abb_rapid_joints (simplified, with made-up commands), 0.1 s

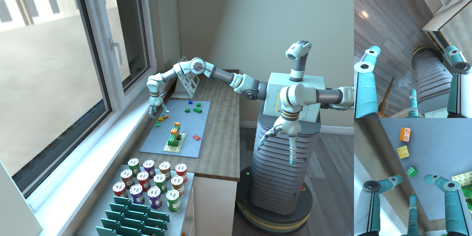R joints -28 125 -43 55 -44 76 54, 259 -790 116, -11 -11 -99, 65 75 -15, 54, tips 0 -35 147, 30 17 147, -30 17 147. L joints 118 6 -98 72 -100 115 -63, 510 -16 240, 0 0 -100, 0 -100 0, 142, tips 0 82 147, 71 -41 147, -71 -41 147. Torso joints 232. Base. Camera 1325 -52 841, -75 -41 -51, -44 89 -7
T_ROB_R: MoveAbsJ [-28.0,124.7,-42.7,54.8,-44.1,76.1,54.1], v10, fine, tool0;
T_ROB_R: g_MoveTo 53.8;
T_ROB_R: Set_thumb [0.0,-35.0,146.7];
T_ROB_R: Set_index [30.3,17.3,146.7];
T_ROB_R: Set_middle [-30.2,17.5,146.9];
T_ROB_L: MoveAbsJ [118.0,6.1,-98.3,72.2,-100.2,115.0,-63.1], v10, fine, tool0;
T_ROB_L: g_MoveTo 142.1;
T_ROB_L: Set_thumb [0.0,82.0,146.6];
T_ROB_L: Set_index [71.1,-41.0,146.5];
T_ROB_L: Set_middle [-71.1,-41.1,146.5];
Set_torso [232.1];
Set_base [0.0,0.0,0.0];

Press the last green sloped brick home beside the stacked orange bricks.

T_ROB_R: MoveAbsJ [-33.9,120.3,-40.8,52.5,-41.0,70.8,66.5], v300, fine, tool0;
T_ROB_R: g_MoveTo 54.1;
T_ROB_R: Set_thumb [0.0,-35.4,147.0];
T_ROB_R: Set_index [30.7,17.1,146.6];
T_ROB_R: Set_middle [-30.7,17.3,146.8];
T_ROB_L: MoveAbsJ [118.0,6.2,-98.3,72.3,-100.2,115.0,-63.1], v10, fine, tool0;
Set_base [0.2,0.0,0.0];
